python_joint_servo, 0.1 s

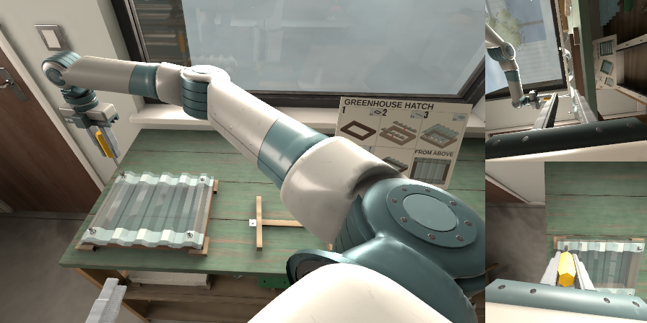R joints 87 16 -81 56 83 -94 -86, 778 -139 170, 1 0 -100, -82 -58 -1, 28. L joints -12 32 -34 127 -138 7 -114, 440 30 68, 67 -74 1, 0 -1 -100, 40. Torso joints 713. Base. Head -45 44. Camera 113 -57 642, 51 -51 -70, -71 -71 0
right.servo_j([1.513, 0.279, -1.420, 0.969, 1.445, -1.640, -1.507])
right.gripper.move(0.028)
left.servo_j([-0.217, 0.557, -0.596, 2.213, -2.406, 0.124, -1.991])
left.gripper.move(0.040)
torso.move(0.713)
base.move(0.000, 0.000, 0.000)
head.move(-0.786, 0.768)

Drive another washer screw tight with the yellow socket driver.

right.servo_j([1.498, 0.275, -1.394, 0.962, 1.424, -1.651, -0.911])
right.gripper.move(0.000)
left.servo_j([-0.214, 0.561, -0.604, 2.204, -2.405, 0.111, -1.992])
torso.move(0.716)
